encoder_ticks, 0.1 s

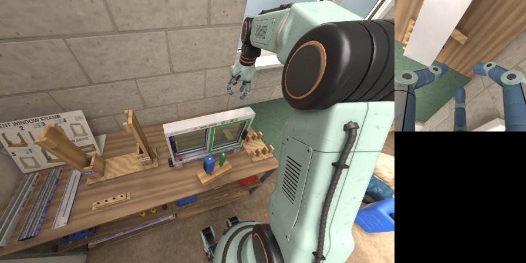R joints 18 16 77 0 71 -22, 515 -177 1157, 13 -9 -99, 99 8 12, 44, tips 0 -30 147, 26 15 147, -26 15 147. Torso joints 263. Base. Camera 48 185 1509, 63 -21 -75, -31 -95 0
2258,2231,2920,2050,2852,1792,44,0,-30,147,26,15,147,-26,15,147,263,0,0,2048

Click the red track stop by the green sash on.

2255,2246,2905,2046,2861,1795,43,0,-30,147,26,16,147,-26,15,147,263,0,0,2048
